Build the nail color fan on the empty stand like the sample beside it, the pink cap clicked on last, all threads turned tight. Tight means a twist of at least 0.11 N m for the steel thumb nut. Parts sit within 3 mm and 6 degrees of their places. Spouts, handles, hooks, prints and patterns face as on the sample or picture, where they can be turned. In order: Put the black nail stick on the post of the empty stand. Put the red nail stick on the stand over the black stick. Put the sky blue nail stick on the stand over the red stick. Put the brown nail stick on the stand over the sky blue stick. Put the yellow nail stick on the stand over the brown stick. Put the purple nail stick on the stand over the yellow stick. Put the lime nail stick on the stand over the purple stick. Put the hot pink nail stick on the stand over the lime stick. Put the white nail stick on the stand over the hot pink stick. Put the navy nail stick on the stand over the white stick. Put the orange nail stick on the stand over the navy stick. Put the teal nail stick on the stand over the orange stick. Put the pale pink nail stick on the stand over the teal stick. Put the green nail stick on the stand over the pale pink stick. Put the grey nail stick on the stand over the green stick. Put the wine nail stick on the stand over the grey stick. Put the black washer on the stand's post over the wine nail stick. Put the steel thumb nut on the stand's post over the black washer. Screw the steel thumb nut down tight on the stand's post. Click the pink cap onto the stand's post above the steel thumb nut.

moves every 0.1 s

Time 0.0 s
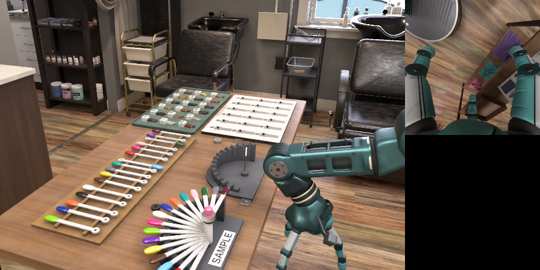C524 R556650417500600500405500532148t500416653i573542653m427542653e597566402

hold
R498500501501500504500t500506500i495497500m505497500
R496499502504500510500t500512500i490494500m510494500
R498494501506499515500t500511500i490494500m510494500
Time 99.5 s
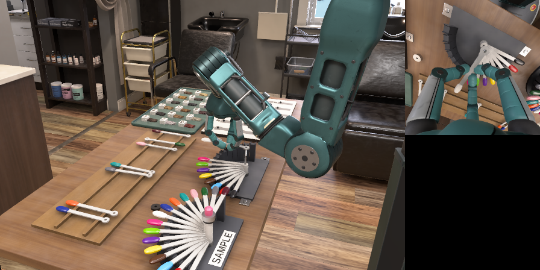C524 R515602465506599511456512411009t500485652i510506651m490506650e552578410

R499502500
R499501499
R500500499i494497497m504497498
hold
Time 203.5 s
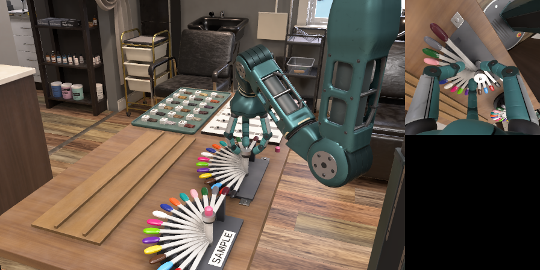C524 R526604465500600500498500400036t500474652i522513653m477513652e561579403

R490499489m501499500
R492500485
R487500487i495497498m498501500
R490500486i494496497
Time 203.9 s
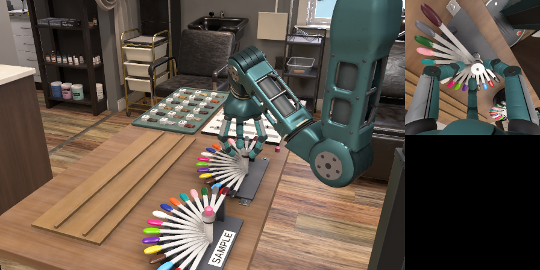C524 R522604461501600500498500400039t500474652i528516654m478513652e562579402

R501500482i492496497
R511500485i493496497
R516500497i499500500
R518500500i502501501
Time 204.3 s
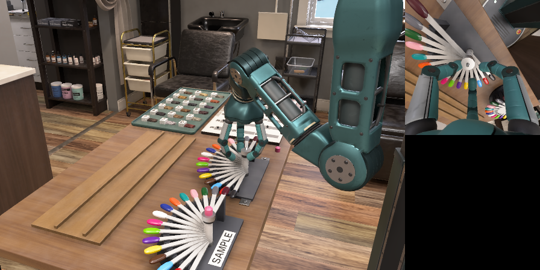C524 R523604456500600501499501400037t500470653i520512651m477513652e566578398

R518500495t500505499
R518500498t500507499
R518501509t500510498
R508500515t500508497
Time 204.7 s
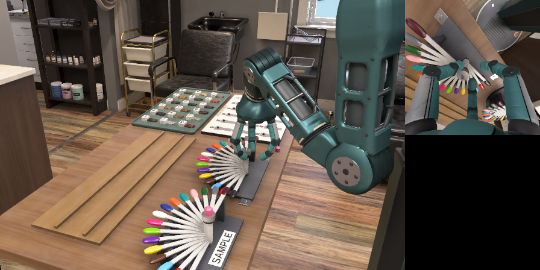C524 R531604458500600500498500400035t500474653i522513652m477513652e567578395

R494500514t500501499
R490500515t500498500m501499500
R495500518t500497501
R493500516m505497499
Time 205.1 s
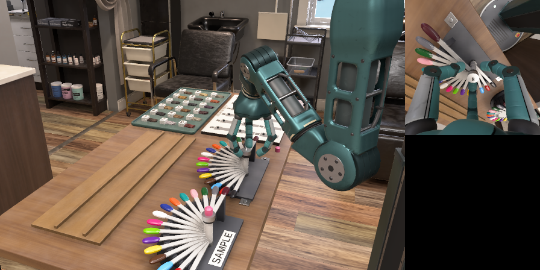C524 R529604463500600500499500400039t500475652i522513652m472516654e563578400

R483500508m507496498
R482500498m507496498
R490499489m502499500
R492500485m499500500
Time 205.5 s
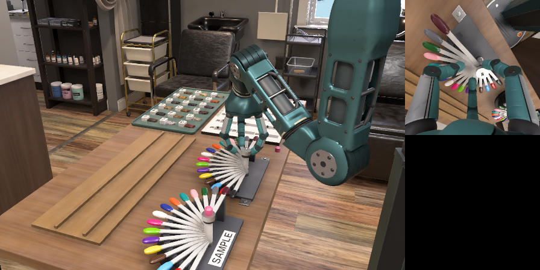C524 R524604464501600500498500400038t500474652i527516653m479512652e561579403

R487500486i495497499
R490500486i494496498
R501500481i492496498
R511500486i493496498
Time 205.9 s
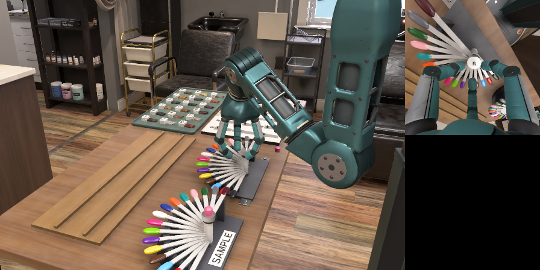C524 R521604457500600501498501400035t500474652i523513652m478513652e564578401

R516500497i499500500
R518500500i502501500
R518500495t500505499
R518501498t500507498
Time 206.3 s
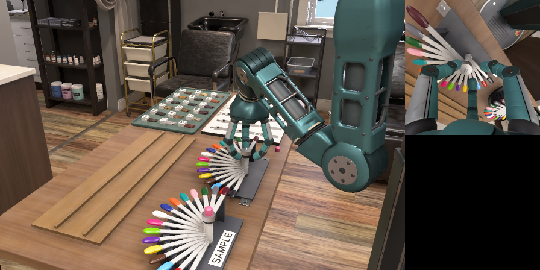C524 R527603456500600501499501400040t500467654i522513652m478513652e567578396

R518501509t500510497
R508500516t500509497
R494500514t500501500
R490500515t500498501m501499500
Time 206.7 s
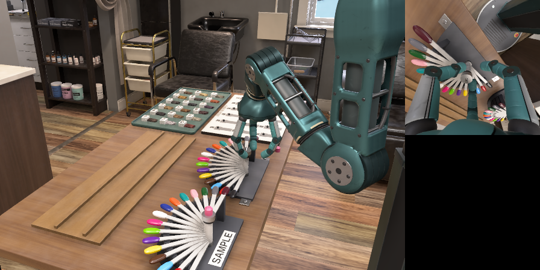C524 R530604460500600500499500400036t500477651i523513652m474515653e565578397

R495500518t500497501
R493500516m505497499
R483500508m507496498
R482500498m507496498
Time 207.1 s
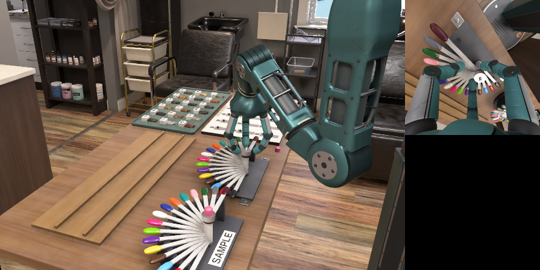C524 R526604465500600500498500400036t500474652i523513652m477513653e561579402

R490499489m501499499
R492500485m499501500
R487500487i495497499
R494500492i494496499
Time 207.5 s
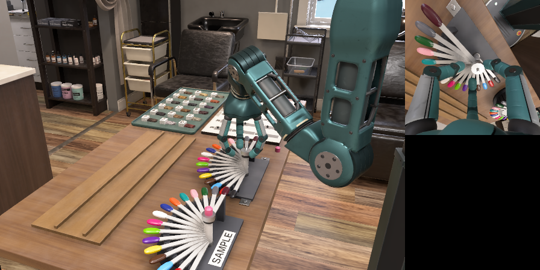C524 R522604461501600500498500400039t500474652i528516653m478513652e562579402

R511500497i492495498
R517500500i492495498
R511500500
Ri501500500
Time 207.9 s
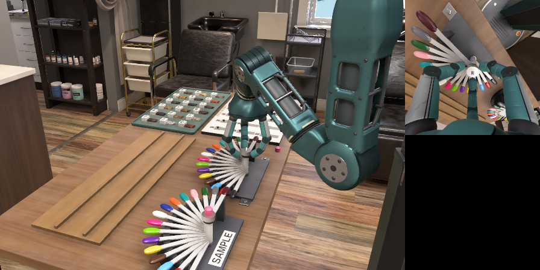C524 R526604460500600500498500400033t500474652i520511652m477513652e564578399

hold
Ri503502501
R496500494
R491500484
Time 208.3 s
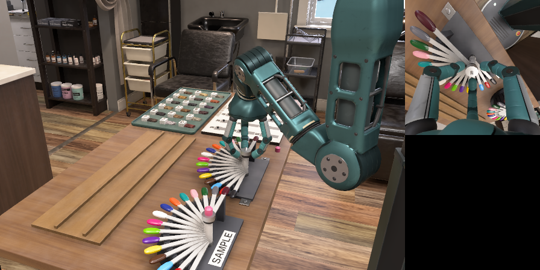C524 R525604459500600500498500400035t500474652i522513652m477513652e564578399

R494500486
R505500496
R513500499t500506499
R516500494t500507498
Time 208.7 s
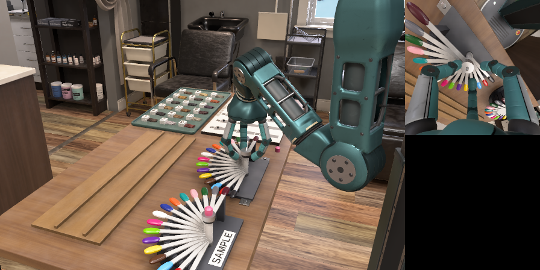C524 R525604457500600501499501400039t500468654i523513653m477513652e566578398

R517501498t500509498
R518501510t500511497
R509500516t500510497
R495500514t500501500
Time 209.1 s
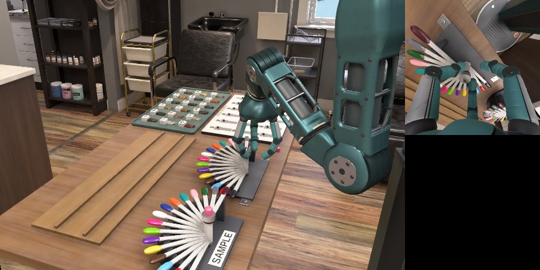C524 R532604459500600500498500400035t500477651i523513653m475514652e566578396

R489500514t500497501m502499500
R494500518t500496501
R493500516m505497499
R483500509m507496498
